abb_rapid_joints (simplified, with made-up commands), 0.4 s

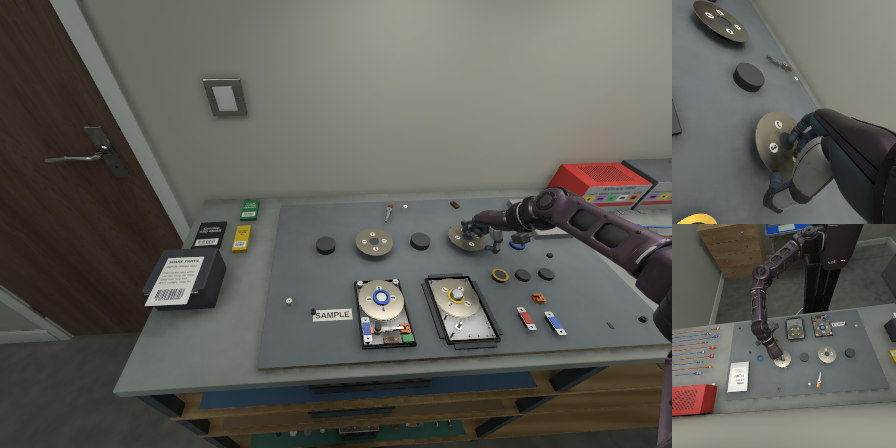R joints 79 58 -94 59 116 -45 -43, 584 -377 870, 0 0 -100, 86 51 0, 26, tips 13 12 91, 13 66 91, 5 37 62, -8 34 55, -18 33 50. Torso joints 641. Base. Camera 134 -7 1368, 73 -3 -68, -5 -100 0
MoveAbsJ [78.7,58.3,-93.7,59.0,116.4,-45.1,-42.7], v10, fine, tool0;
g_MoveTo 26.5;
Set_thumb [12.9,12.2,90.7];
Set_index [13.2,65.9,91.2];
Set_middle [5.4,36.6,62.4];
Set_ring [-8.3,33.9,55.2];
Set_little [-18.0,32.9,50.1];
Set_torso [641.3];
Set_base [0.0,0.0,0.0];

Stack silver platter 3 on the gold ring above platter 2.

MoveAbsJ [78.1,58.1,-93.4,58.7,116.7,-44.7,-43.2], v10, fine, tool0;
g_MoveTo 22.4;
Set_thumb [13.9,17.1,90.7];
Set_index [14.2,60.9,91.8];
Set_middle [5.4,36.6,61.7];
Set_ring [-8.4,33.6,55.0];
Set_little [-17.8,32.9,50.2];
